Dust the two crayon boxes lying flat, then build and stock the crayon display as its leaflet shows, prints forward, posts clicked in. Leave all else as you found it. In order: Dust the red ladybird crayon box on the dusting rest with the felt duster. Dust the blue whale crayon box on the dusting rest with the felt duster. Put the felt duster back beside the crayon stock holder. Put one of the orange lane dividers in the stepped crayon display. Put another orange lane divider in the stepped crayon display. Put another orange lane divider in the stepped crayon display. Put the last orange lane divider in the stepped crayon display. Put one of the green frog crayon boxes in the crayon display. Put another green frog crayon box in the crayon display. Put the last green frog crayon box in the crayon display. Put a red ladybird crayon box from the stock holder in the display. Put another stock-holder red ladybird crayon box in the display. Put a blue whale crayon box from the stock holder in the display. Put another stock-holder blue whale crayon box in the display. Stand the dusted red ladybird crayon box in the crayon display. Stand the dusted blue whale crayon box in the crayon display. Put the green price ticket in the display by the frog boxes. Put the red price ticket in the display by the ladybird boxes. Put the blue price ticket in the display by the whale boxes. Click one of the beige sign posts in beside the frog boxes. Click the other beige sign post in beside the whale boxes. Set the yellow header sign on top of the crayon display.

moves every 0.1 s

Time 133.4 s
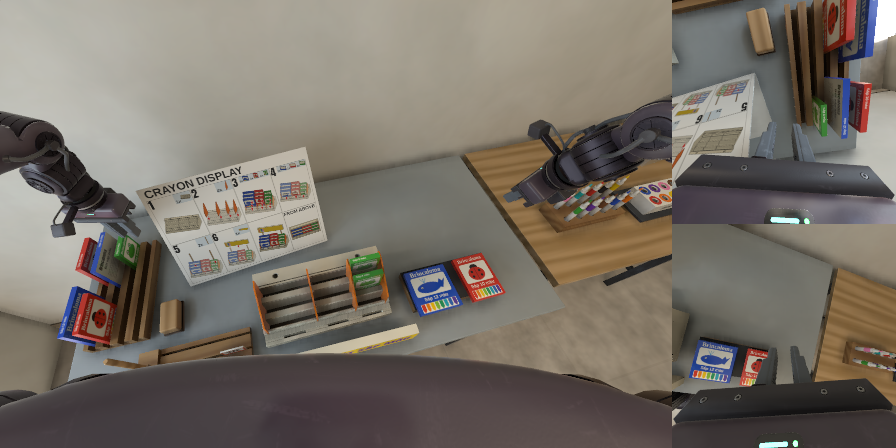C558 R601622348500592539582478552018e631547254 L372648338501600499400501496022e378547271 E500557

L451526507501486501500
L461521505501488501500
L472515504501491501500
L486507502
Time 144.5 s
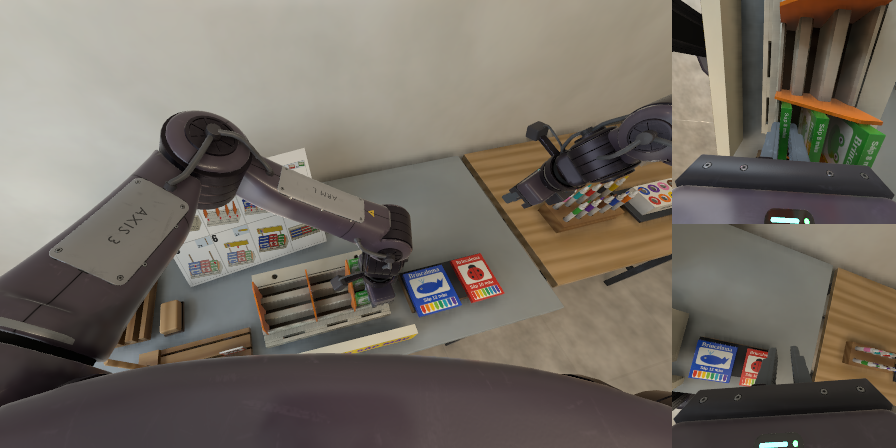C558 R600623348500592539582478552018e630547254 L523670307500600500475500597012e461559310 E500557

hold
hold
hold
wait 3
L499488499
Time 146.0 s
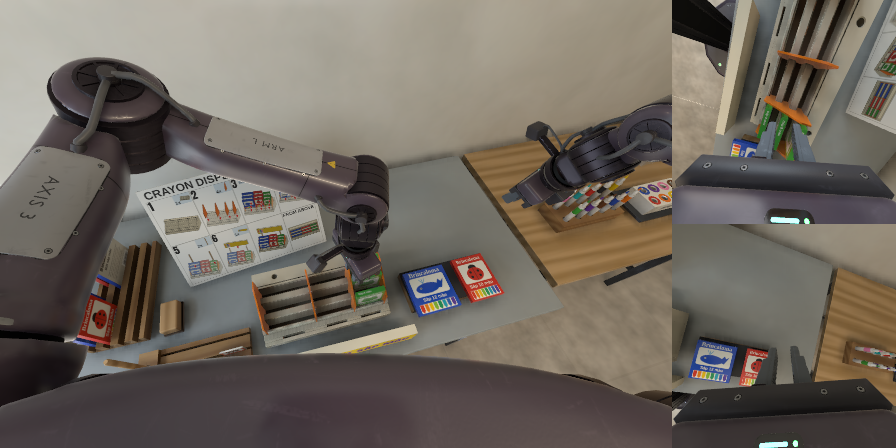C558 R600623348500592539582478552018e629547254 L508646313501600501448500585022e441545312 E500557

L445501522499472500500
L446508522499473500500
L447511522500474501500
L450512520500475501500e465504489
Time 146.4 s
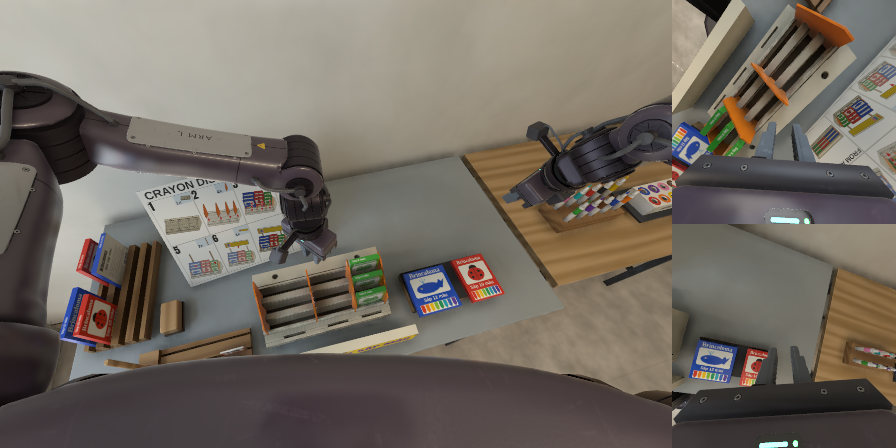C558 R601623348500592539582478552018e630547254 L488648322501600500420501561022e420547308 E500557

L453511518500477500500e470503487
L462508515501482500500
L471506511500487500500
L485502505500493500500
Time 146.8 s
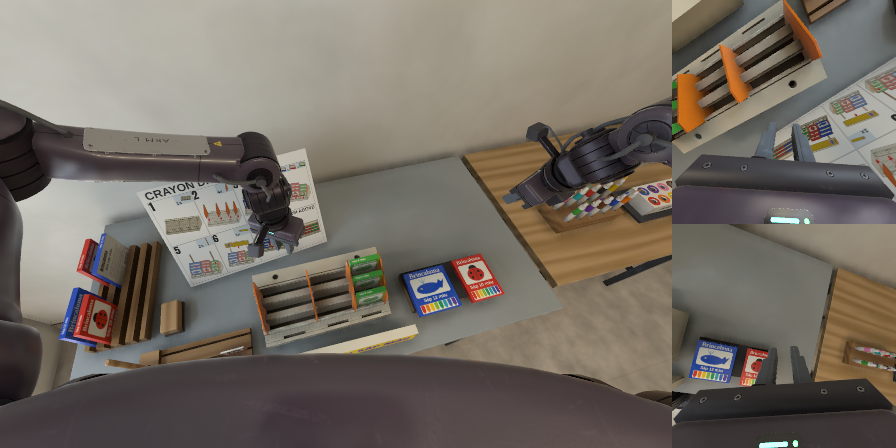C558 R601623348500592539582478552018e630547254 L469653331501600500405501531022e409549303 E500557

L495501500
hold
L500499499
hold
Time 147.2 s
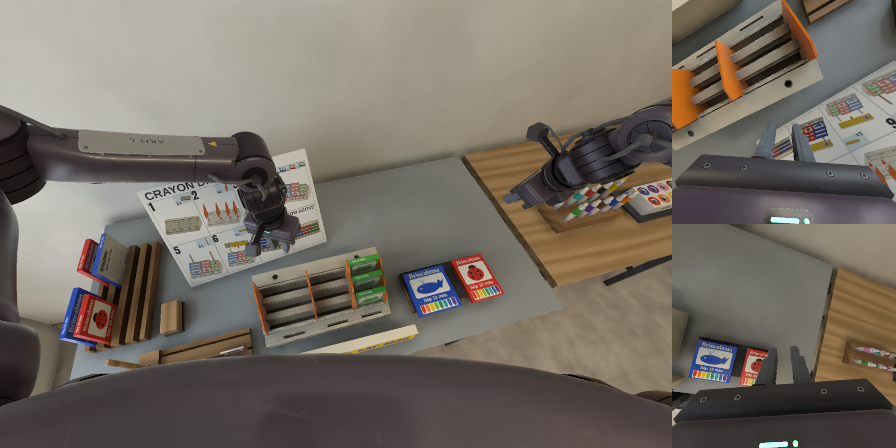C558 R601623348500592539583478552018e630547254 L467653331500600500404500529022e408549303 E500557

hold
B500500503
B500500513
B500500528
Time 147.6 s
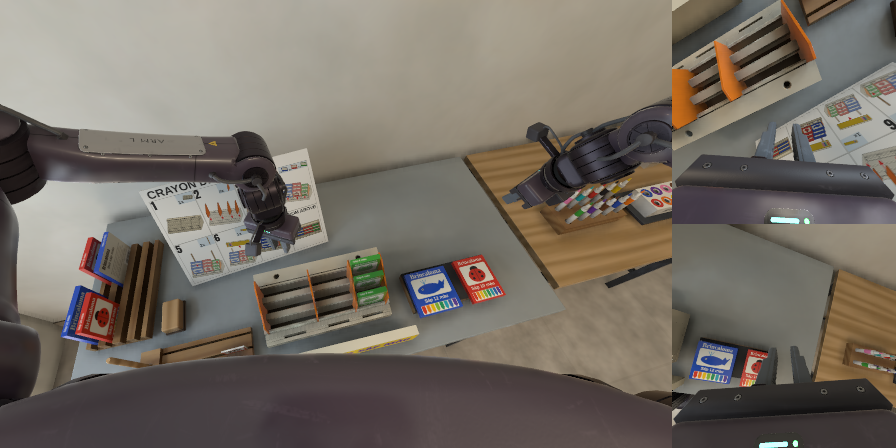C558 R601623348500592539583478552018e630547254 L467653331500600500404500529022e408549303 E500557

B500500542
B499500553
B499500562
B499500568
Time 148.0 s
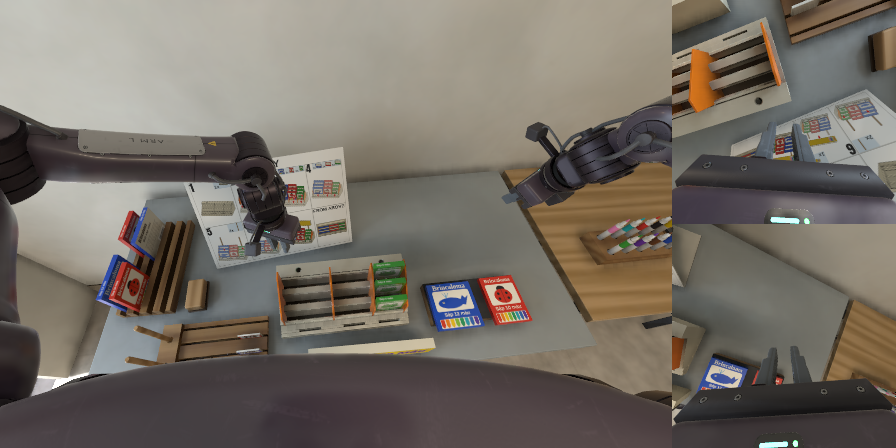C558 R601623348500592539582478552018e630547254 L467653331500600500404500529022e408549303 E500557

B500500571
B500500570
B499500566
B499500560
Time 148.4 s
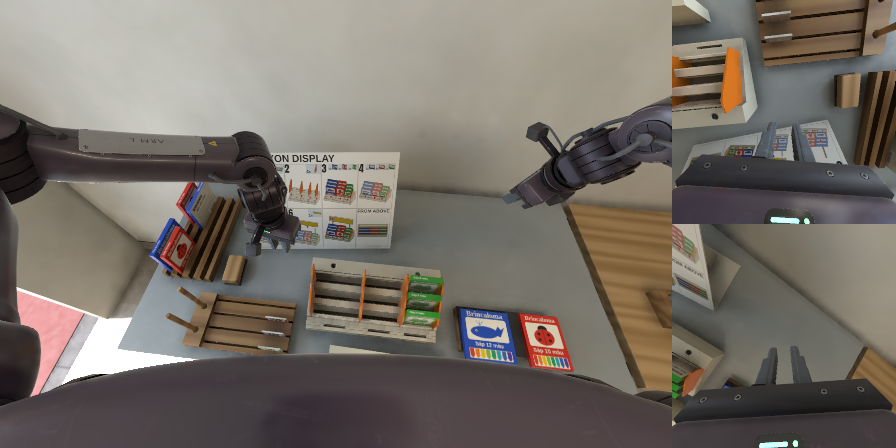C558 R601623348500592539582478552018e629547257 L467653331500600500404500529022e406549300 E500557

B500500550
B500501538
B500501525
B500500511
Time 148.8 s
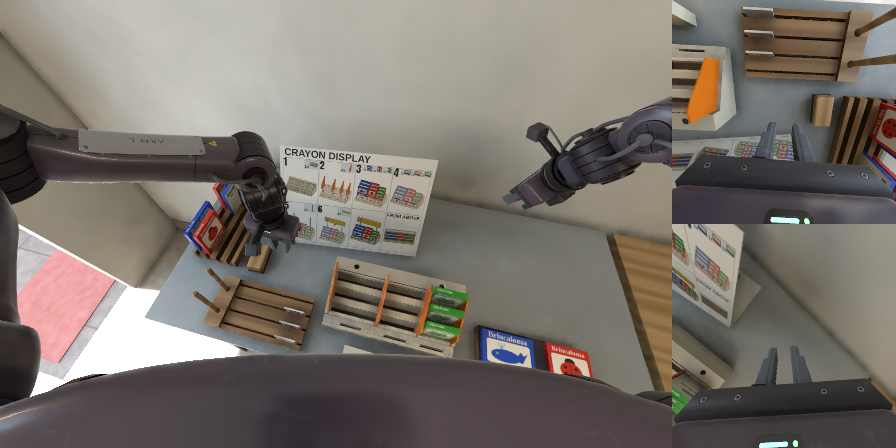C558 R601623348500592539582478552018e631547254 L468653331501600500404501529022e408549303 E500557

hold
hold
L481499507 B500500500
L459499516
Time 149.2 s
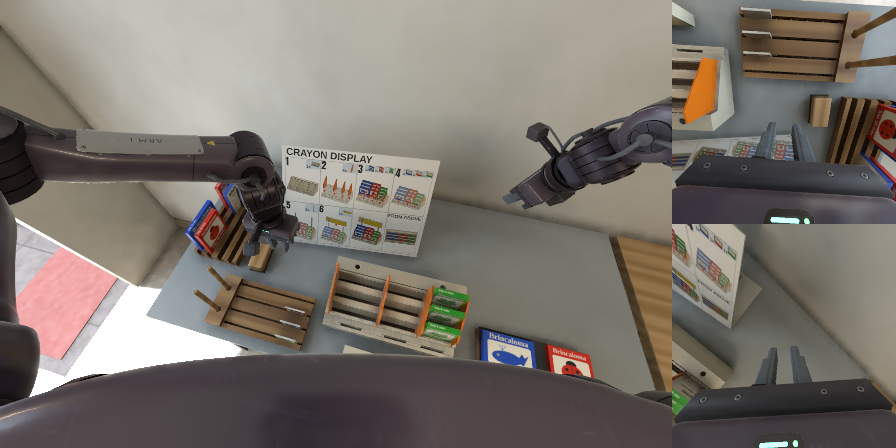C558 R601623348500592539583478552018e629547254 L464653333500600500404500529022e405549302 E500557

L446499521
L441500523
L440499524
L442499523e488496490
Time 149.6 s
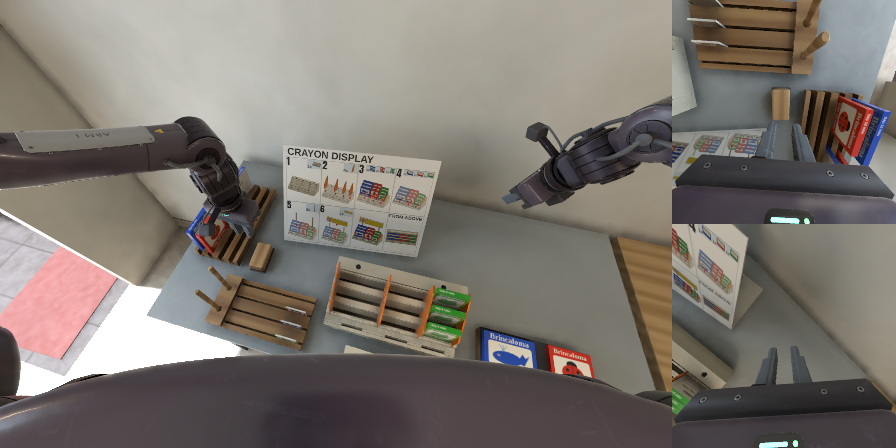C558 R601623348500592539582478552018e631547254 L443653342501600500404501529022e396547295 E500557

L443499523500499501500e494495495
L446498522
L454499518
L464500514
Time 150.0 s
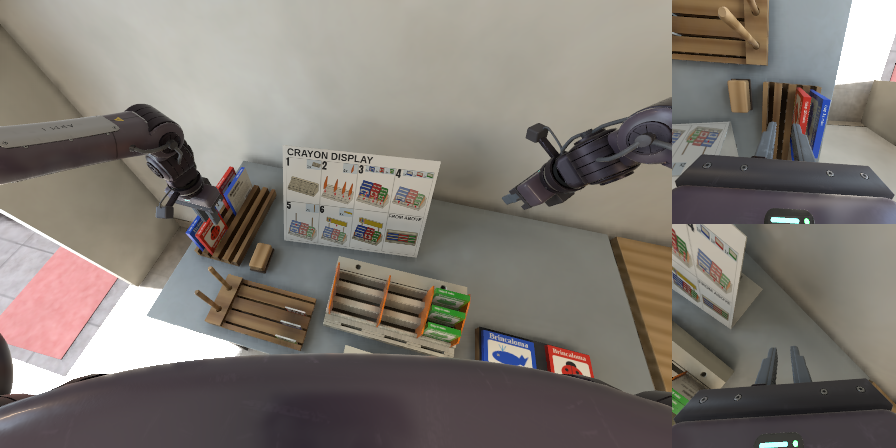C558 R601624348500592539583478552018e630547254 L417653353500600500404500528022e394546292 E500557

L480499507
L494499501
hold
hold
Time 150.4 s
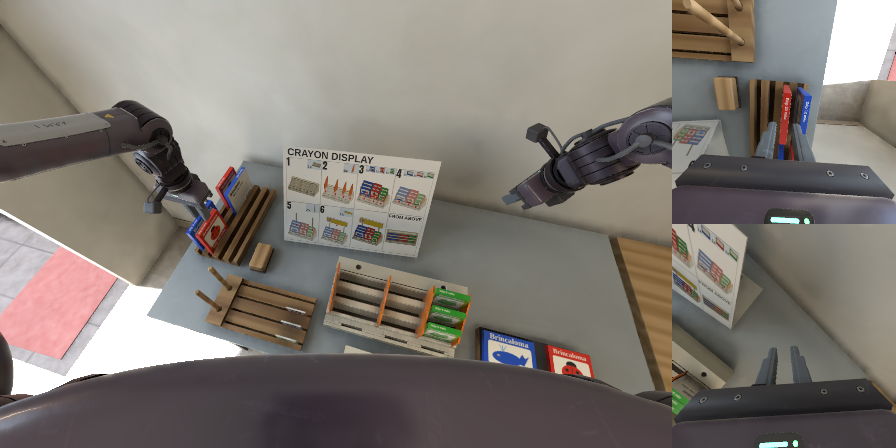C558 R601623348500592539582478552018e631547254 L412653355500600500404500528022e394547292 E500557

hold
hold
L499510499
L499520499
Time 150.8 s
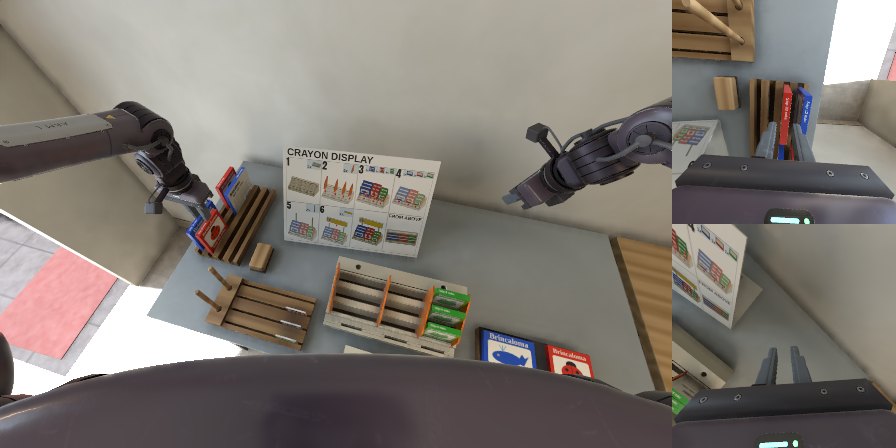C558 R601623348500592539582478552018e631547254 L412654356500600500404500528022e394548293 E500557

L499521499
L500518499
L500516498
L500515498
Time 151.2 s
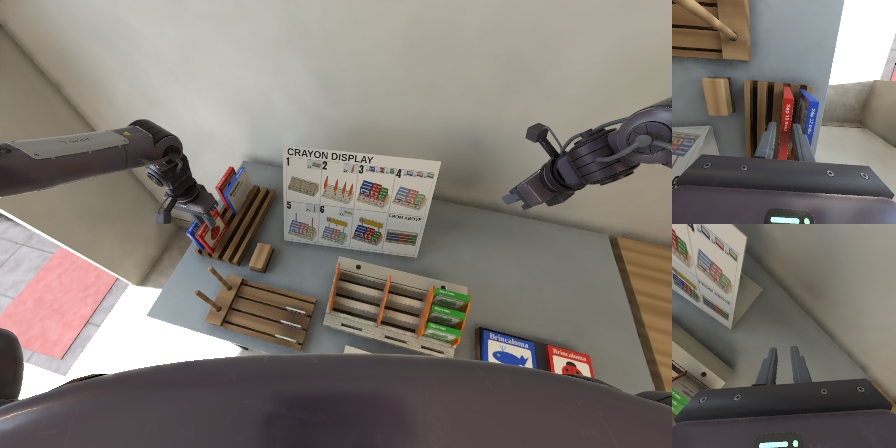C558 R601623348500592539582478552018e631547254 L412664355500600500404500528022e396552294 E500557

L499509499
hold
hold
L500499499500500500478
hold
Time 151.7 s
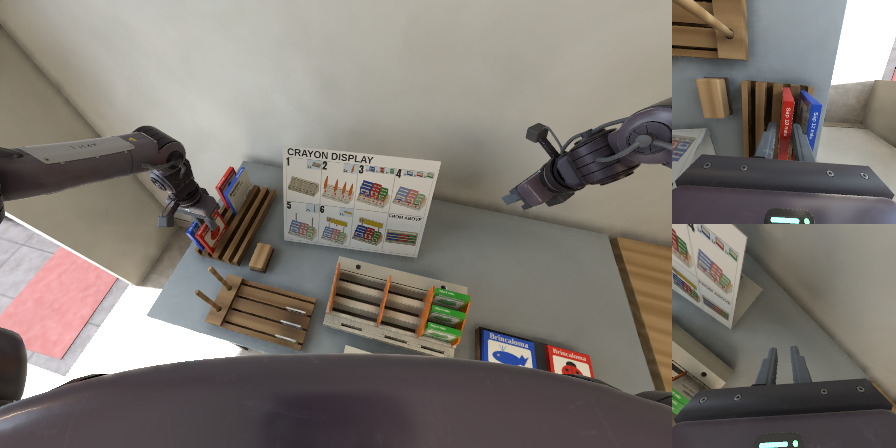C558 R601623348500592539582478552018e631547254 L411666355500600500404500528022e397554295 E500557

hold
hold
hold
hold
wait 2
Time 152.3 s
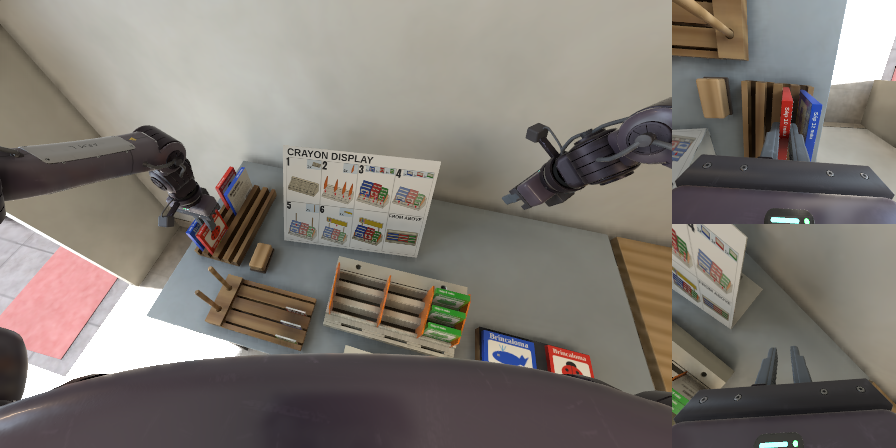C558 R601623348500592539582478552018e631547254 L411666356500600500404500528012e397554295 E500557

L500485498
L501472498
L507468495500505501500
L516472490499511501500
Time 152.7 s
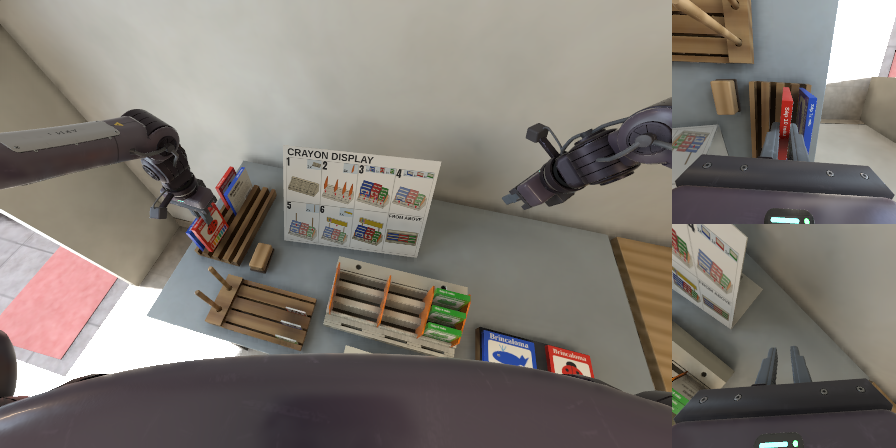C558 R601623348500592539582478552018e631547254 L414656354499600500406499534012e395549293 E500557

L531480485497521502500
L544489480496530503500
L549493478496533503500e521488516
L549492478497533503500
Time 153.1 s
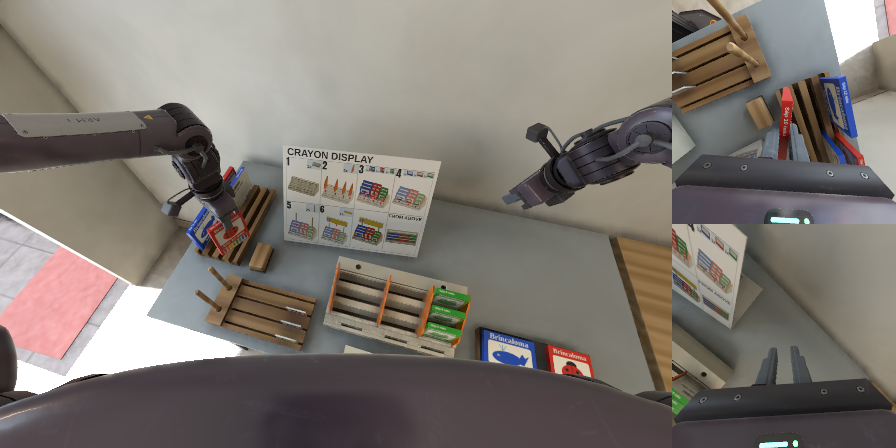C558 R601623348500592539582478552018e630547254 L433650346493600496430498571012e399543296 E500557

L549492478497533503500
L546493478497532503500
L539494482497528502500
L530495486497521502500
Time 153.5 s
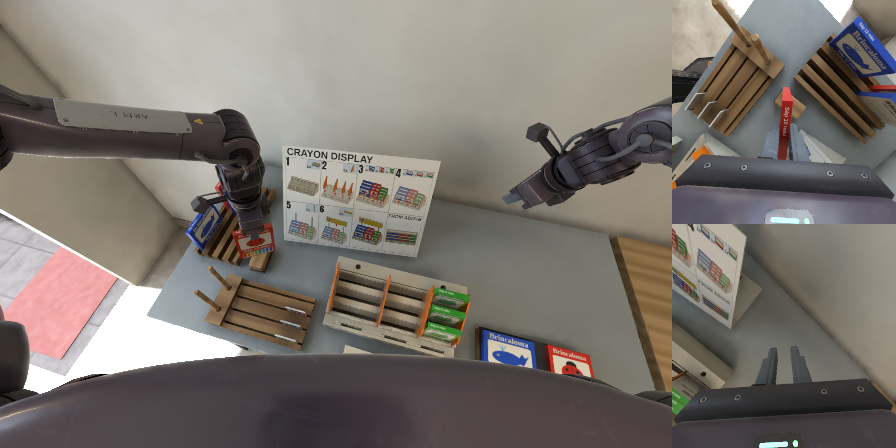C558 R601623348500592539583478552018e630547254 L452648338487599497469499595012e409539303 E500557

L516497492498511501500
L504499497
L498499498500500499500
L498499498
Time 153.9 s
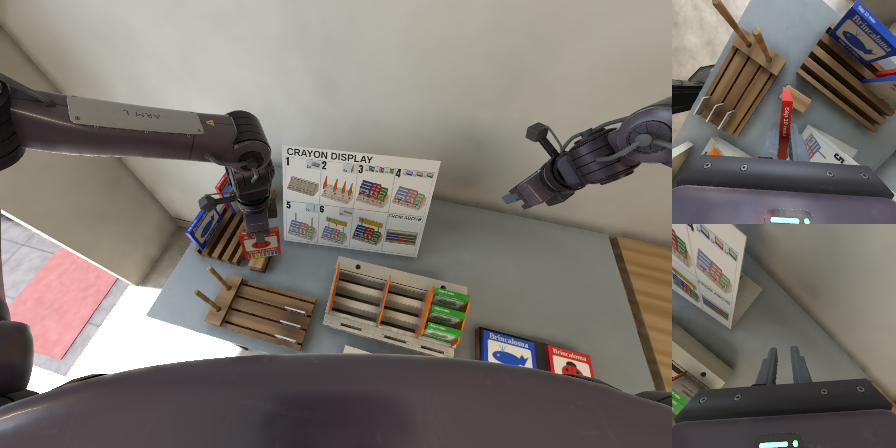C558 R601623348500592539583478552018e630547254 L454647336487599496474500597012e412538304 E500557

hold
hold
B500500493
B500500480
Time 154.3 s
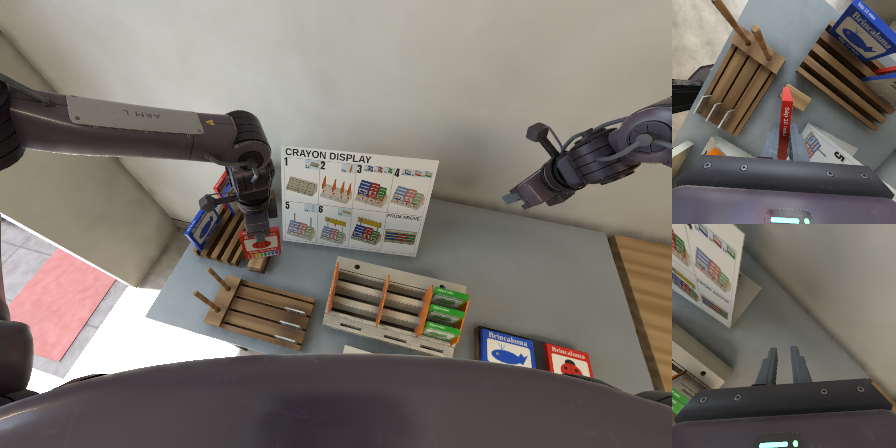C558 R601623348500592539582478552018e630547255 L455647336487599496474500597012e411538303 E500557

B500500465
B500500452
B500500442
L500499499 B500500435
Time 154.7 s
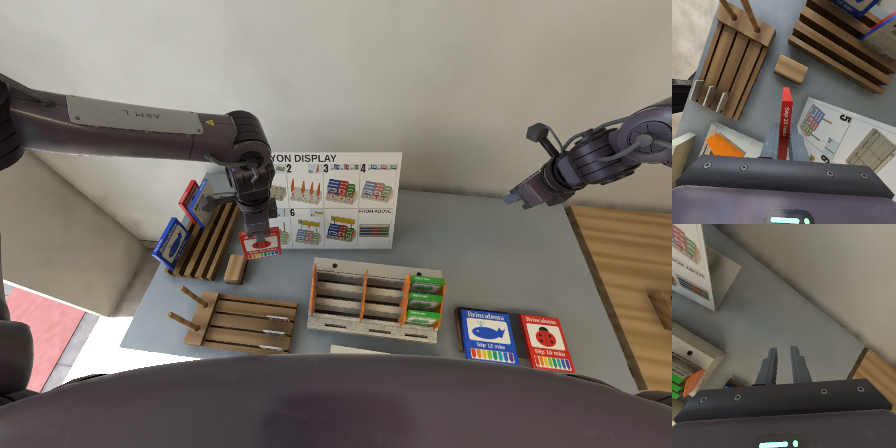C558 R601623348500592539583478552018e630547257 L455647336487599496474500597012e410538302 E500557

B500500430
B501500429
B501500430
B500500435
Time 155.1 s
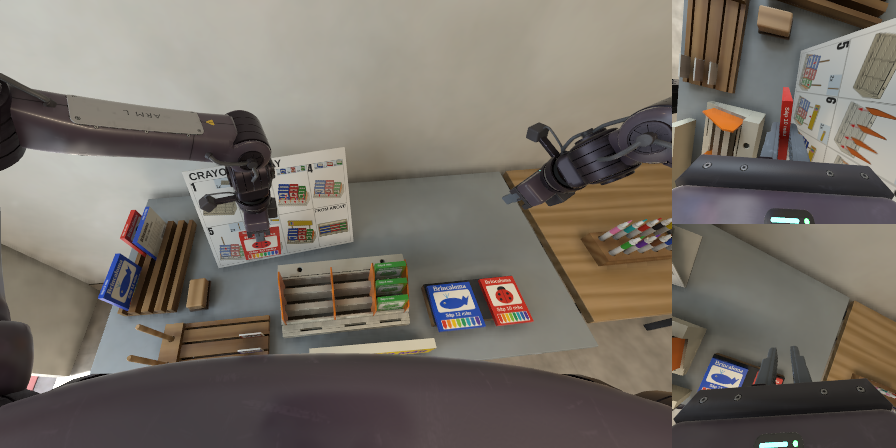C558 R601623348500592539583478552018e629547257 L454647336487599496474500597012e410538302 E500557

B500500443
B500500454
B500500465
B500500479
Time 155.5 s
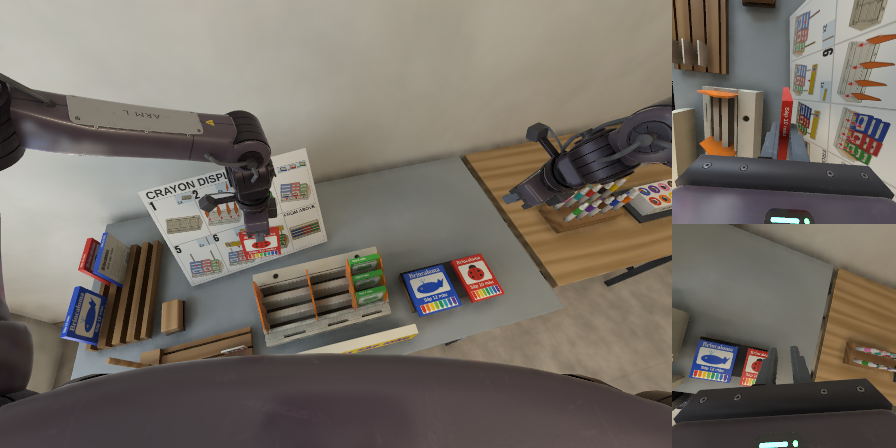C558 R601623348500592539583478552018e629547255 L454647337487599496474500597012e411538303 E500557

hold
hold
hold
hold
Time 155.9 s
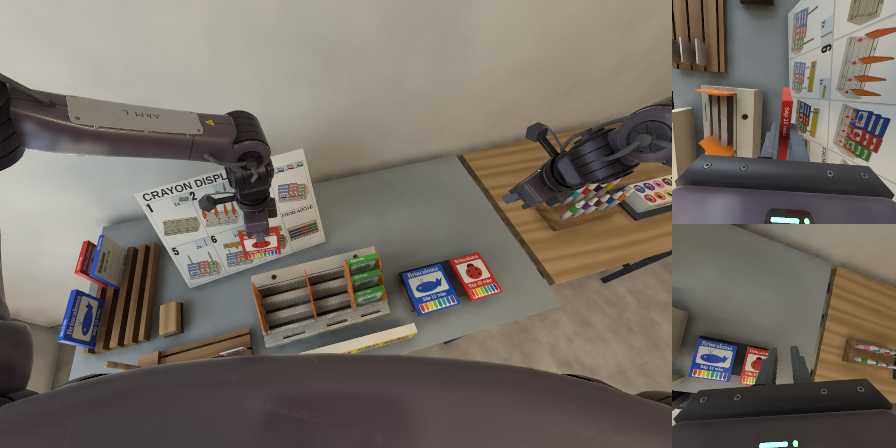C558 R601623348500592539582478552018e630547254 L454647337487599496474500597012e412538304 E500557

hold
L500487498
L499475499
L499469499
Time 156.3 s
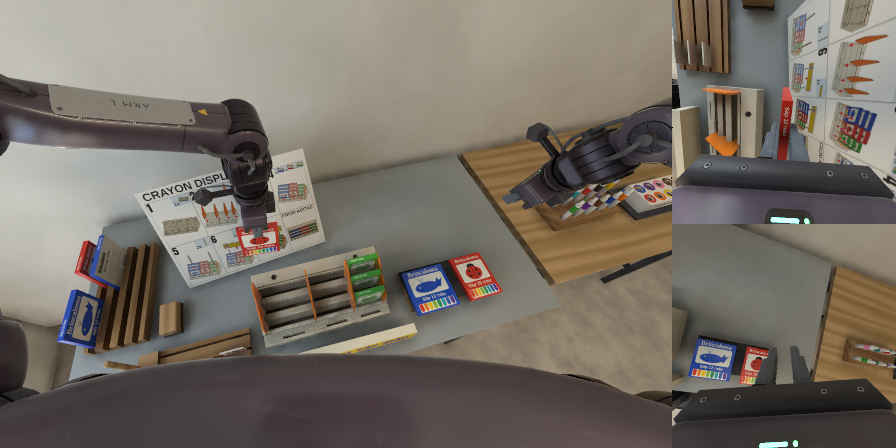C558 R601623348500592539583478552018e630547254 L454640337487599497474500597012e410535303 E500557

L502469497
L514474492
L527480487
L541485482e528486509
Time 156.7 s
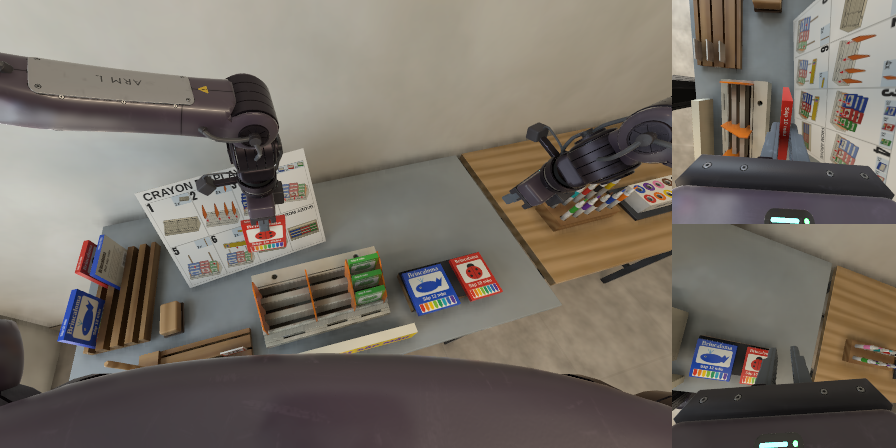C558 R601623348500592539582478552018e631547254 L461631334487599496474500597012e413530303 E500557

L550489478e538485511
L553490477e542488511
L552491476e544488508
L547492478e541491505
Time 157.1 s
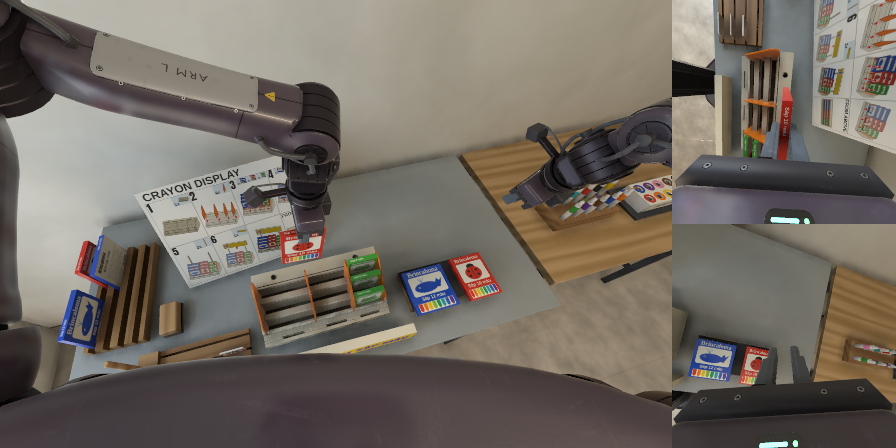C558 R601624348500592539583478552018e630547254 L486626323486599496474500597012e430523307 E500557

L540494480
L527500487
L515507492
L505506496
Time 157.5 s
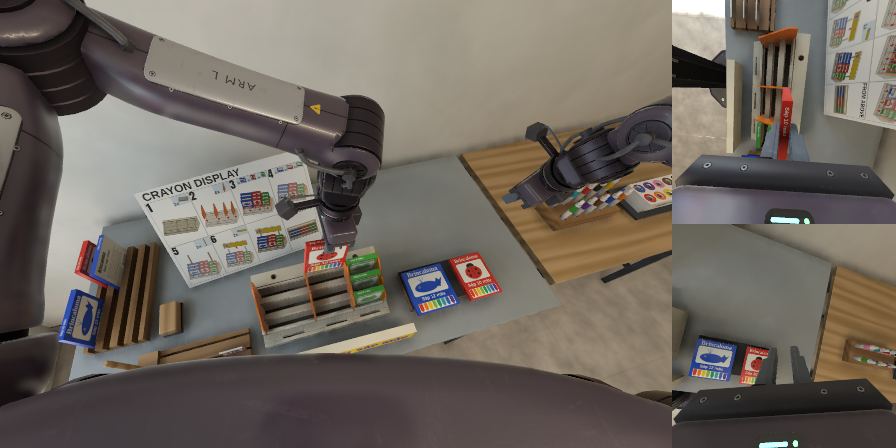C558 R600623348500592539582478552018e630547254 L498627318487599496474501597012e441524308 E500557

hold
hold
hold
hold
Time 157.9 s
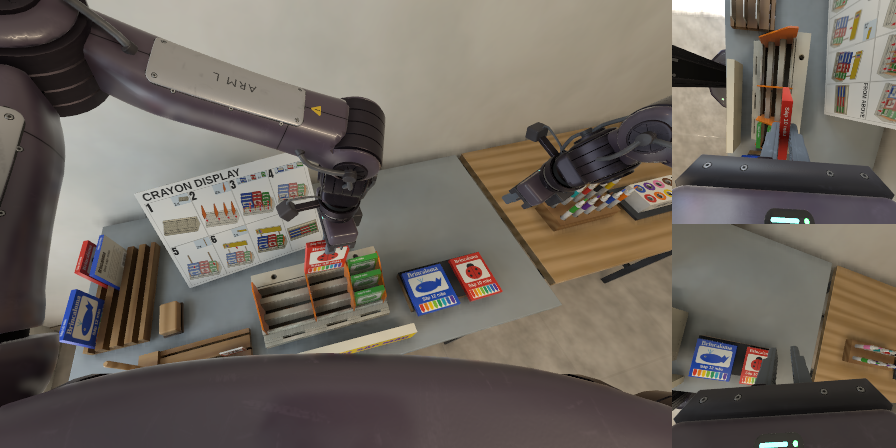C558 R601623348500592539582478552018e630547254 L498627318487599496474500597012e441524308 E500557

R499499499
L499500499
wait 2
L499499499
hold
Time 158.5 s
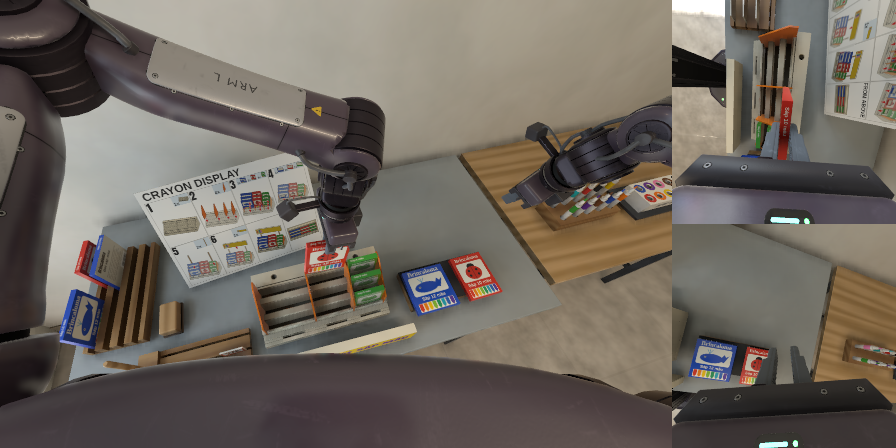C558 R601623348500592539582478552018e630547254 L498627318487599496474500597012e441524308 E500557

L501503500
L502507501501500500500
L503508501
L503508500
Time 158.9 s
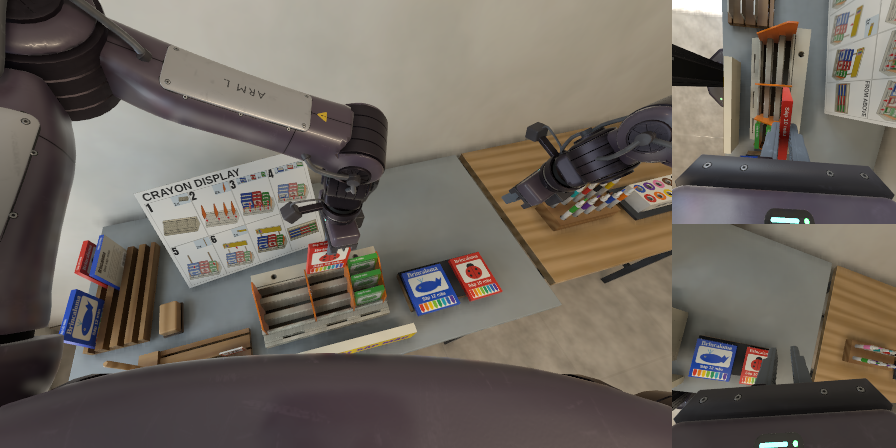C558 R601623348500592539583478552018e630547254 L499630319487599497474500597012e443526309 E500557

L498511499501500497500
L493514497502500493500
L491515497502499491500
L492516497502500492500
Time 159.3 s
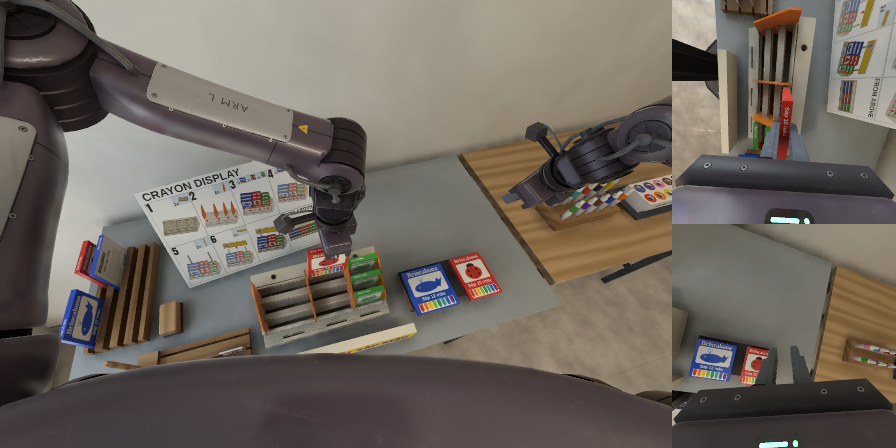C558 R600623348500592539582478552018e630547254 L497636318495600499474500596012e436530310 E500557

L494521497502500495500
L497524498501500498500
L498524499
L499521499
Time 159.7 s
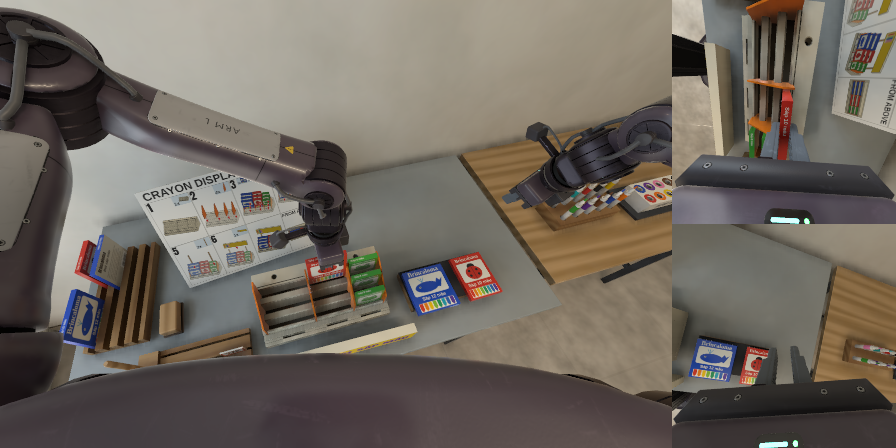C558 R601623348500592539583478552018e630547254 L496646318499600500474500597012e434536311 E500557

L498517499
L498511499
L498505498
hold
